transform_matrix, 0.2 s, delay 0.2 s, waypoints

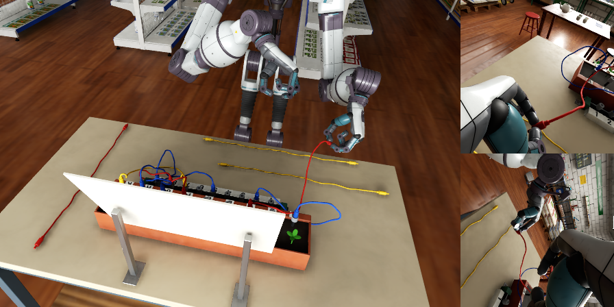R 652 79 293, 63 -5 -77, 8 100 0, 13, tips 24 35 133, 26 81 135, 9 54 93. L 653 287 137, 25 -64 -72, -71 -63 31, 0, tips 24 -45 132, 27 -71 135, 9 -56 79. Base. Camera 1589 101 861, -74 -13 -66, -21 98 4
right matrix: -0.768 0.084 0.634 0.652 0.064 0.996 -0.054 0.079 -0.637 -0.001 -0.771 0.293; gripper: 0.013; thumb: 0.024 0.035 0.133; index: 0.026 0.081 0.135; middle: 0.009 0.054 0.093
left matrix: 0.658 -0.710 0.251 0.653 -0.435 -0.630 -0.643 0.287 0.614 0.314 -0.724 0.137; gripper: 0.000; thumb: 0.024 -0.045 0.132; index: 0.027 -0.071 0.135; middle: 0.009 -0.056 0.079
base: 0.000 0.000 0.000

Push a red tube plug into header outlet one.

right matrix: -0.769 0.083 0.634 0.636 0.067 0.996 -0.050 0.154 -0.636 0.004 -0.772 0.314; middle: 0.009 0.055 0.092
left matrix: 0.472 -0.853 0.225 0.660 -0.384 -0.428 -0.818 0.292 0.794 0.300 -0.529 0.162; thumb: 0.026 -0.056 0.127; index: 0.029 -0.059 0.129; middle: 0.009 -0.054 0.080
base: 0.000 -0.001 0.000
